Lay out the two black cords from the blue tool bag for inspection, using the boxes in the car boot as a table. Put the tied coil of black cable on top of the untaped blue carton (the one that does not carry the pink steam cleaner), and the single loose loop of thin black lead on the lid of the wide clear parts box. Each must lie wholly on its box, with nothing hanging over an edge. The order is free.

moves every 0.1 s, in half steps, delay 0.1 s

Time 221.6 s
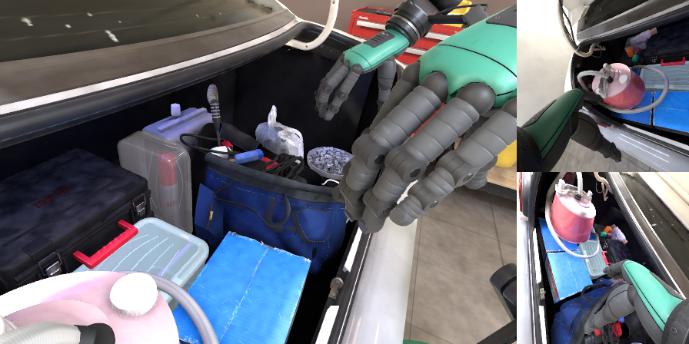C534 R548551382500600501405500469096t515488623i521606624m504606625r487607622l472604602e626450425 L533532297500600500595500530096t515512623i521394624m504394625r487393622l472396602e597500231

hold
R500506500 L500506500e498522504
R500520500e501526504 L500522500e494564509
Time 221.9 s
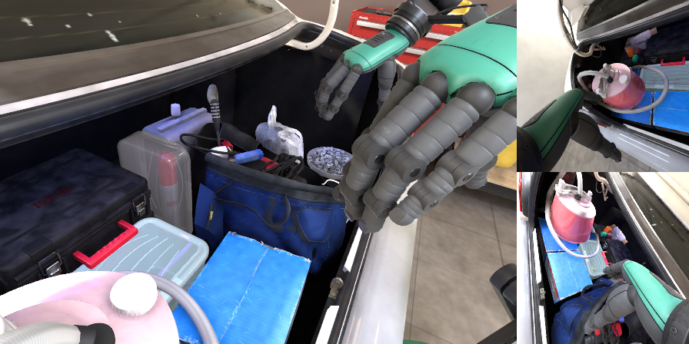C534 R548552383500600501405500469096t515488623i521606624m504606625r487607622l472604602e626450426 L533532297500600500595500531096t515512623i521394624m504394625r487393622l472396602e597501231

R497542500500500497500e496550508 L500542500e492600516
R494564499501500494500e484562509 L497556500500500497500e491614519
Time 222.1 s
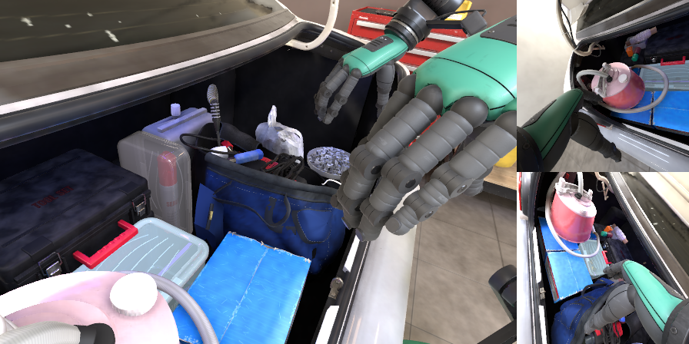C534 R548556383500600501405501469096t515488623i521606624m504606625r487607622l472604602e626455427 L533536297500600500595500530096t515512623i521394624m504394625r487393622l472396602e596511232

R494574499503500493500e473562504 L497558500e492612520
R494568499503500493500e476552497 L498548501e491598519
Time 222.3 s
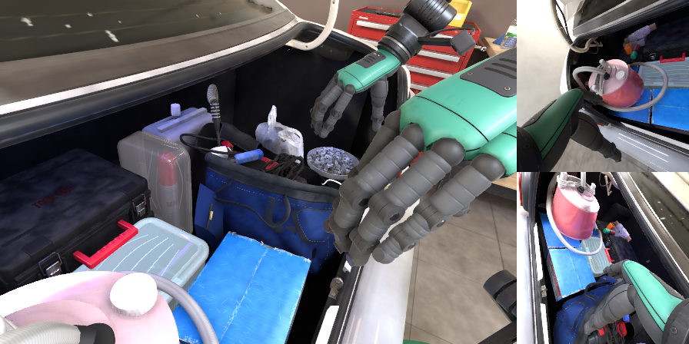C534 R548564382503600501405503469096t515488623i521606624m504606625r487607622l472604602e623462427 L533543297502600500595498530096t515512623i521394624m504394625r487393622l472396602e596523234

R497560500501500494500e477544492 L501540502e491592519
R499554498501500494500e479538488 L503534500e490588524
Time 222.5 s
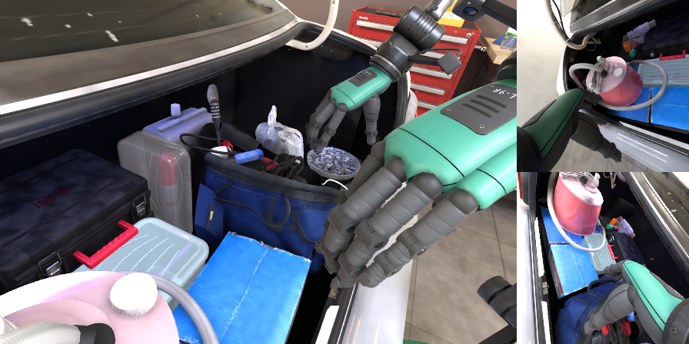C534 R547571382505600502405506469096t515488623i521606624m504606625r487607622l472604602e621467427 L533547298502600501595498530096t515512623i521394624m504394625r487393622l472396602e595532236

R500540500e487522478 L503522500498500501500e488582528
R500518500502500499500e496508481 L503506500e494556526
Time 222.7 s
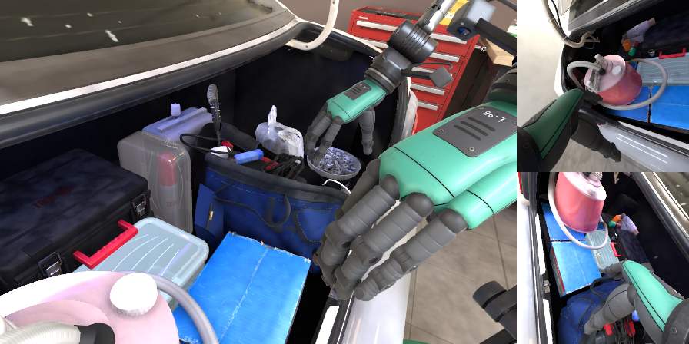C534 R547575382507600502405507469096t515488623i521606624m504606625r487607622l472604602e619469425 L533550297501600500595499531096t515512623i521394624m504394625r487393622l472396602e594541239

L503496500500500503500e499524516
hold
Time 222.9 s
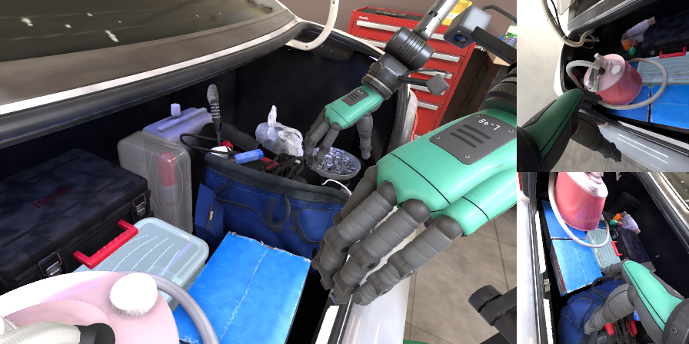C534 R547576382507600503405507469096t515488623i521606624m504606625r487607622l472604602e619469423 L533549297501600500595499531096t515512623i521394624m504394625r487393622l472396602e593544241

hold
hold
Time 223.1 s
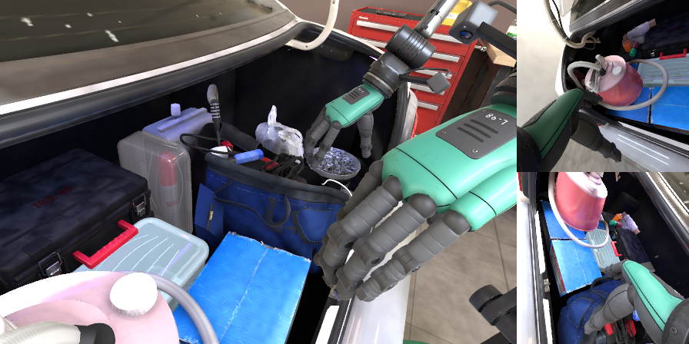C534 R547575382507600503405507469096t515488623i521606624m504606625r487607622l472604602e619469424 L533549298500600500595500531096t515512623i521394624m504394625r487393622l472396602e593544241

R491502504498506501500t500504501i500497501m500496500r500496500l500497502
R483504510498514504500t500509501i500491501m500491500r500491500l500493504
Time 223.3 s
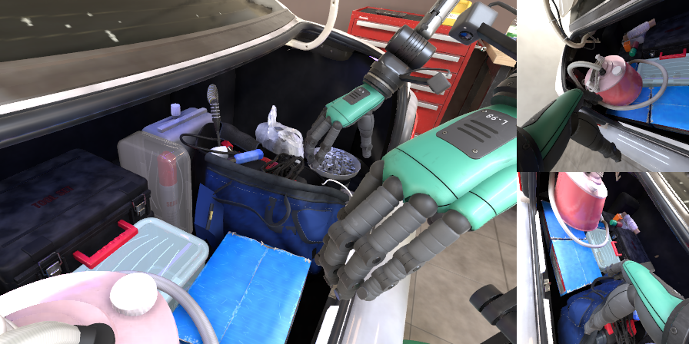C534 R547576383507600502405507470096t515489623i521605624m504606625r487606622l472604602e619470424 L533550298500600500595500531096t515512623i521394624m504394625r487393622l472396602e593544241

R477504516497524510500t500511501i500489501m500488500r500488500l500491504
R472506522496530512500t500512500i500488500m500488500r500488500l501491504
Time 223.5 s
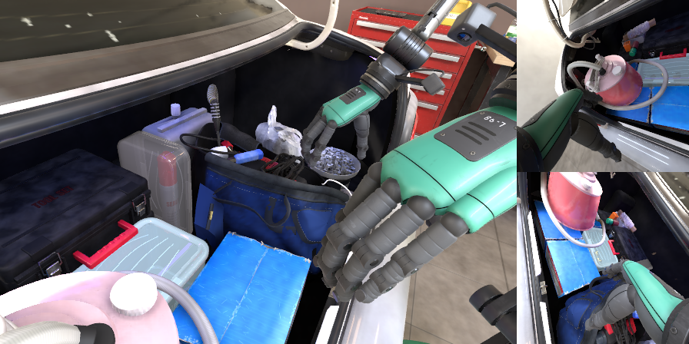C534 R544576384504600501403504478086t515496624i521597626m504598625r488598622l472598606e621474428 L533550297500600500595500531096t515512623i521394624m504394625r487393622l472396602e593544241

R467506523496532512500t500512500i500489500m500488500r500488500l501492503
R466506524496534512500t500512500i500489500m500488500r500488500l500491502 L500500500
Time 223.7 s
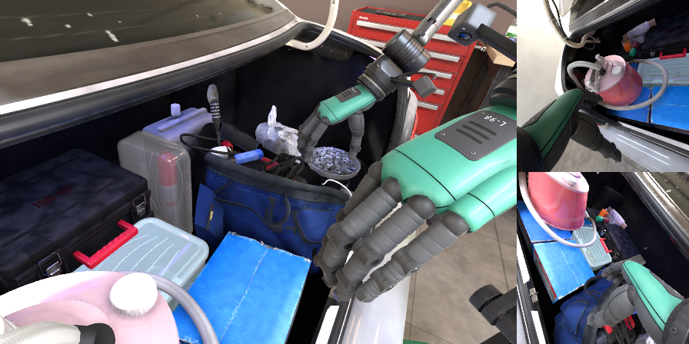C534 R541577387499600499401499489072t515503624i521590625m504591625r488591622l473593608e622480431 L533549298500600500595500531096t515512623i521394624m504394625r487393622l472396602e593544241

R466506522496534512500t500514500i500488500m500488500r500488500l500488502
R466506522495536513500t500513500i500489500m500488500r500488500l500486501
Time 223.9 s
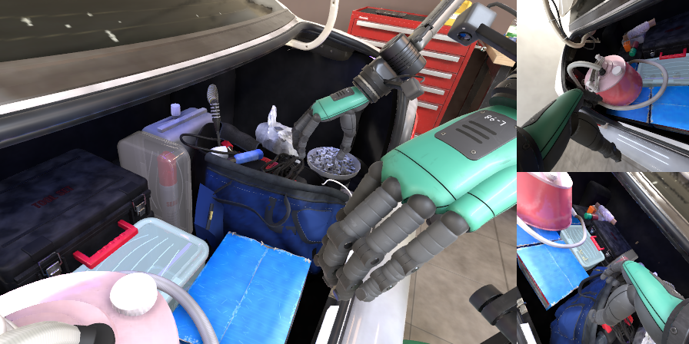C534 R537577389495600498400495502058t515511624i521583626m504583625r488583622l472586609e622485433 L533550297500600500595500531096t515512623i521394624m504394625r487393622l472396602e593544241

R467504523495536513500t500511500i500488500m500488500r500488500l500487500
R467504523495534513500t500509500i500488500m500488500r500488500l500489500
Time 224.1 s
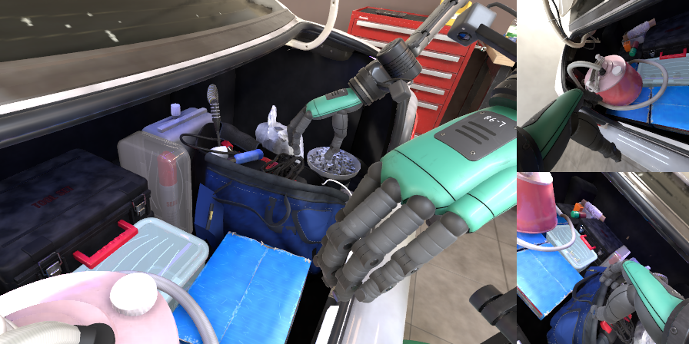C534 R533578391490599497402490515043t515518624i521576626m504576625r488576622l473577609e621489435 L533550297500600500595500531096t515512623i521394624m504394625r487393622l472396602e593544241

R469506522496534512500t500508500i500494500m500495500r500495500l500496500
R468508520496536512500t500502500i500495500m500495500r500496500l500496500
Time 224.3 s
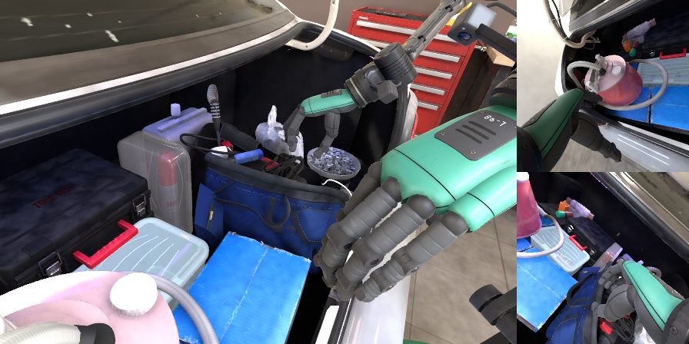C534 R530578394485599496405486527032t515523624i521569626m504570625r488570622l472572609e619493436 L533550297500600500595500531096t515512623i521394624m504394625r487393622l472396602e593544241

R468506520496536512500t500503500r500498500
R469506522496536512500t500504499i500496499
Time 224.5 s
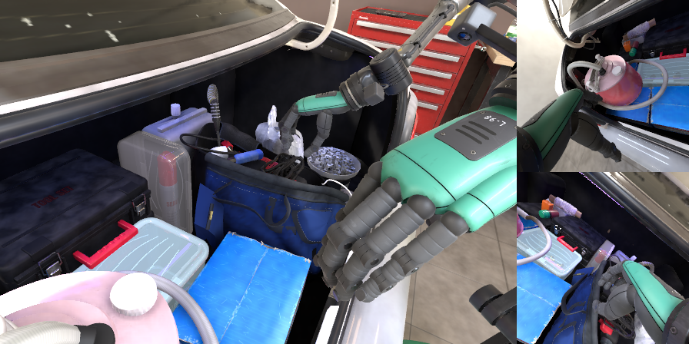C534 R526579396480598497410483539029t515524624i521568626m504568625r488569622l472570609e616497437 L533550297500600500595500531096t515512623i521394624m504394625r487393622l472396602e593544241

R469506522496536512500t501517496i500490498m500495499
R469506519495534513500t500503500i500498500m500499500
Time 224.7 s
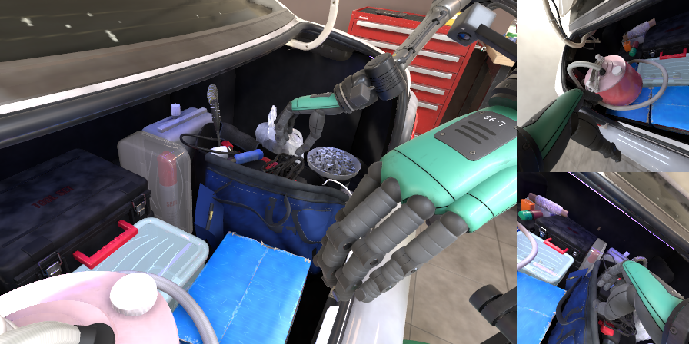C534 R523580398475597498416479551021t515529623i521565625m504567625r488568622l472570609e613500437 L533550297500600500595500531096t515512623i521394624m504394625r487393622l472396602e593544241

R468506520496534515500t500497501i500503501m500501500
R469506522496536512500
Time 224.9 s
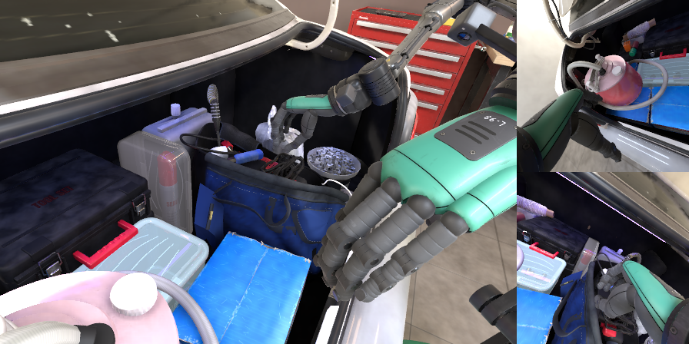C534 R519580401470595500424476561019t515531624i521564625m504566625r488568622l472570609e610503437 L533550297500600500595500531096t515512623i521394624m504394625r487393622l472396602e593544241

R468506520496536512500i500503500
R466506522496536512500
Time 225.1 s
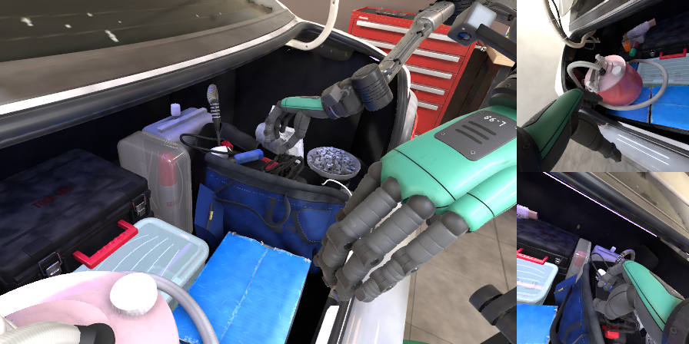C534 R516581403466594503434474571025t515527624i521567626m504568625r488568622l472570609e606507437 L533550298500600500595500531096t515512623i521394624m504394625r487393622l472396602e593544241

R464508525496534512500
R462512529496534515500
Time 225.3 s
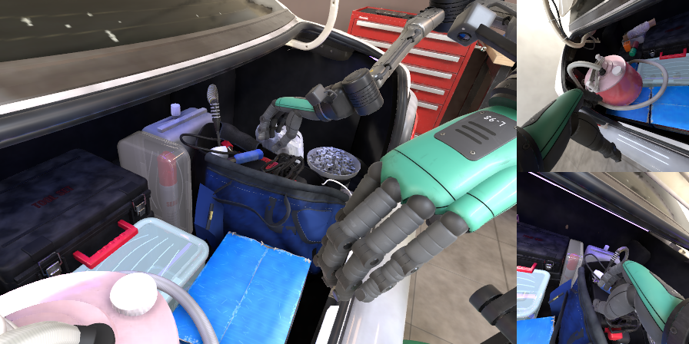C534 R512582406463593506445473579026t515527624i521567625m504568625r488568622l472570609e602510436 L533550297500600500595500531096t515512623i521394624m504394625r487393622l472396602e593544241

R460516533496534515500
R457522540496534515500
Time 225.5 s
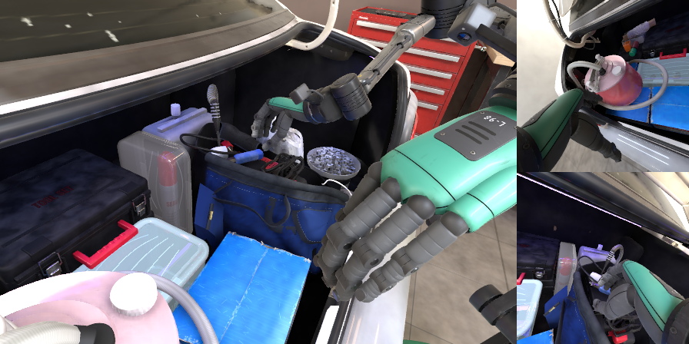C534 R508583409458590509456471585026t515526624i521567625m504568625r488568622l472570609e598514435 L533550297500600500595500531096t515512623i521394624m504394625r487393622l472396602e593544241

R452532554497532517500
R450542568500526517500
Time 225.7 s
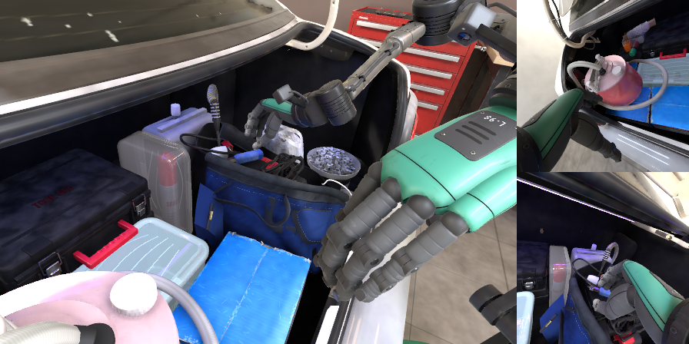C534 R503586414455588513468471590026t515526624i521567625m504568625r488568622l472570609e594518433 L533550297500600500595500531096t515512623i521394624m504394625r487393622l472396602e593544241

R455546571500516514500
R464546567501508512500
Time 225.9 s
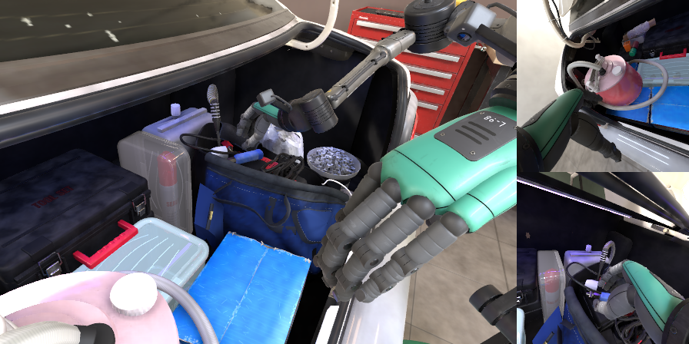C534 R498591422451586516476469592026t515526624i521567625m504568625r488568622l472570609e592521432 L533550297500600500595500531096t515512623i521394624m504394625r487393622l472396602e593544241

R475536552503504510500
R484526536
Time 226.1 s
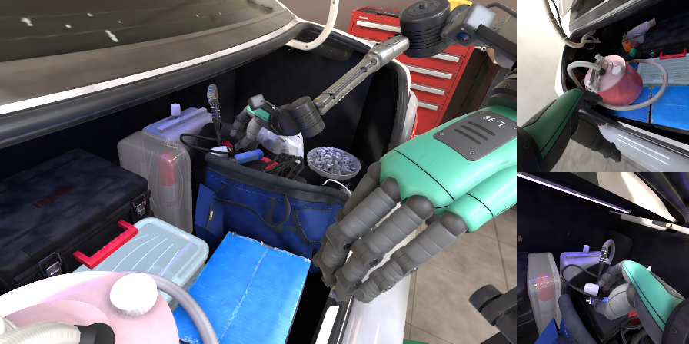C534 R495595428448584517479468592026t515526624i521567625m504568625r488568622l472570609e590523431 L533550298500600500595500531096t515512623i521394624m504394625r487393622l472396602e593544241

R491512519
R497504507501500502500
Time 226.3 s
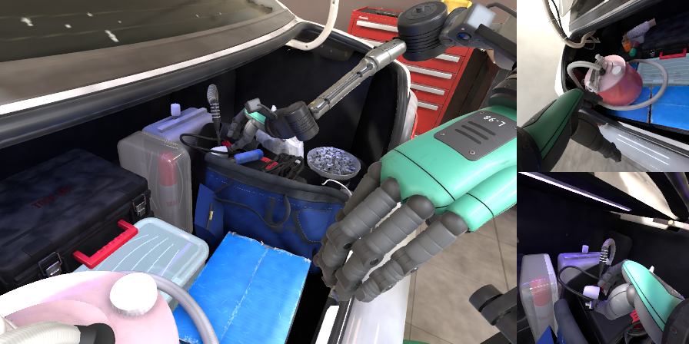C534 R493597430447583518479467592026t515526624i521567625m504568625r488568622l472570609e590524431 L533550297500600500595500531096t515512623i521394624m504394625r487393622l472396602e593544241

hold
hold
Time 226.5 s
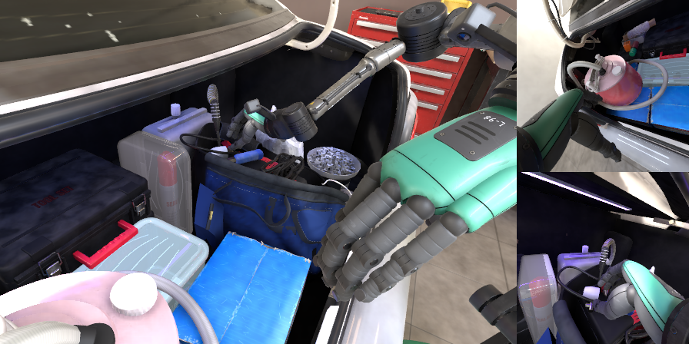C534 R493597430447583518479467592026t515526624i521567625m504568625r488568622l472570609e590524430 L533550297500600500595500531096t515512623i521394624m504394625r487393622l472396602e593544241

R490506497497498495500
R481512494495496489500
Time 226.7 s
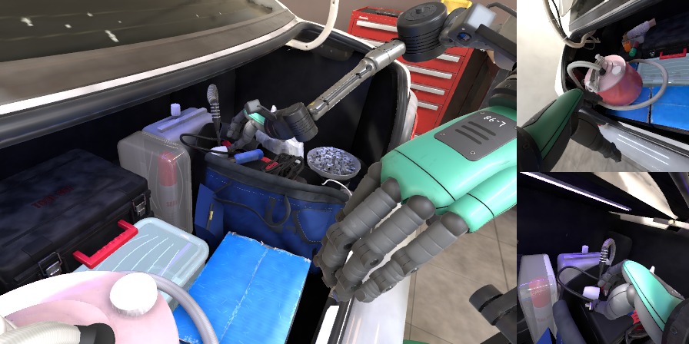C534 R493597430448583517479468592026t515526624i521567625m504568625r488568622l472570609e590524430 L533550297500600500595500531096t515512623i521394624m504394625r487393622l472396602e593544241

R473516492492496486500
R471518491492496486500
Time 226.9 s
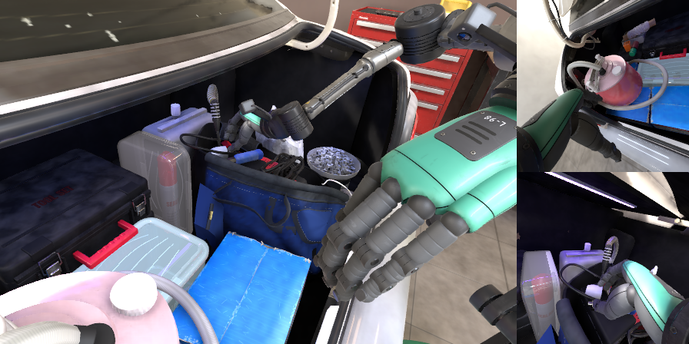C534 R490599429452586514476471593026t515526624i521567625m504568625r488568622l472570609e588525429 L533550297500600500595500531096t515512623i521394624m504394625r487393622l472396602e593544241

R474522494492496489500
R479526498494496492500
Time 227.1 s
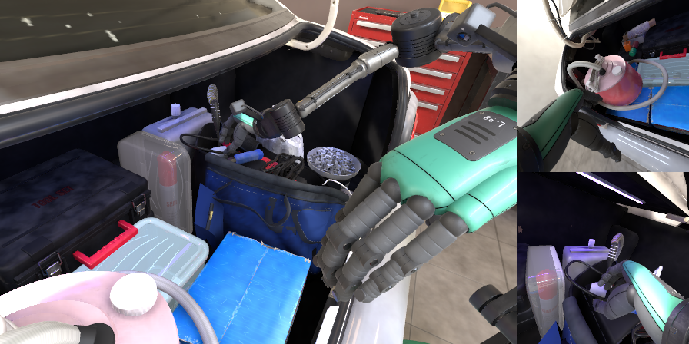C534 R487602428455589511473475593026t515526624i521567625m504568625r488568622l472570609e586527428 L533550297500600500595500531096t515512623i521394624m504394625r487393622l472396602e593544241

R484526502
R487524502
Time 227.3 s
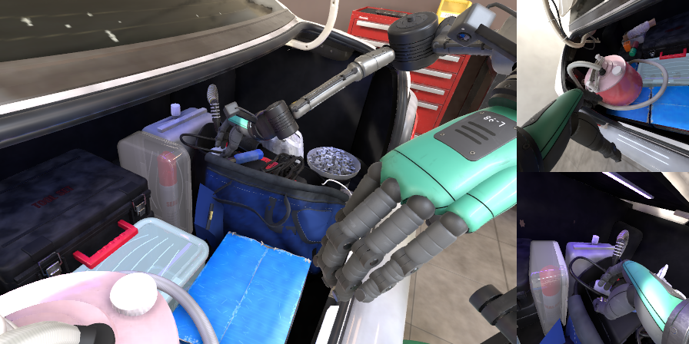C534 R486604429457590510472477593026t515526624i521567625m504568625r488568622l472570609e585529426 L533550297500600500595500531096t515512623i521394624m504394625r487393622l472396602e593544241

R493516500
hold
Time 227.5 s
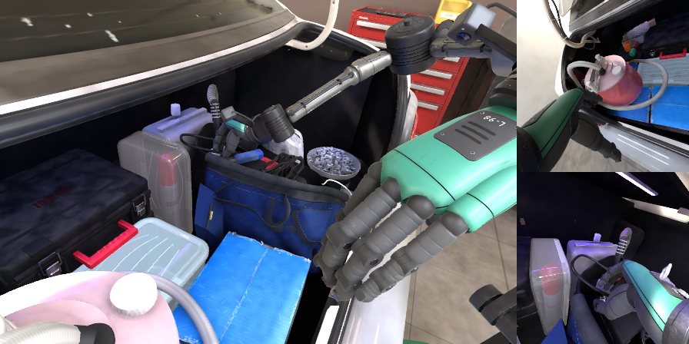C534 R485607429457590510472477593026t515526624i521567625m504568625r488568622l472570609e584530425 L533550297500600500595500531096t515512623i521394624m504394625r487393622l472396602e593544241

hold
hold
hold
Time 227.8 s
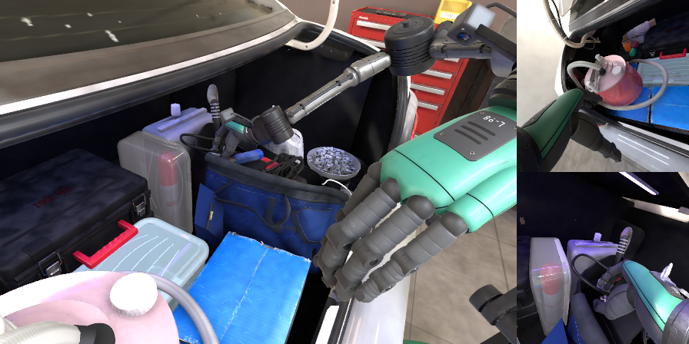C534 R485607429457590510472476593026t515526624i521567625m504568625r488568622l472570609e584530425 L533550297500600500595500531096t515512623i521394624m504394625r487393622l472396602e593544241

Rt500503500i500498500m500497500r500497500l500497500
Rt500506500i500496500m500495500r500495500l500495500
Ri500496500m500495500r500495500l500495500
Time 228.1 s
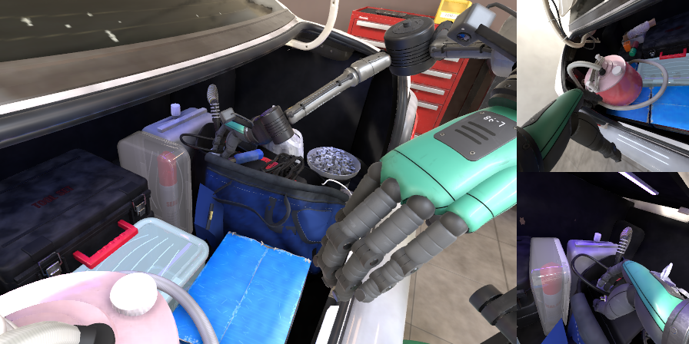C534 R485607429457590510472476593022t515529624i521565625m504565625r488565622l472567609e584530425 L533550297500600500595500531096t515512623i521394624m504394625r487393622l472396602e593544241

Rt500505500i500496500m500495500r500495500l500495500
Rt500504500i500495500m500495500r500495500l500495500
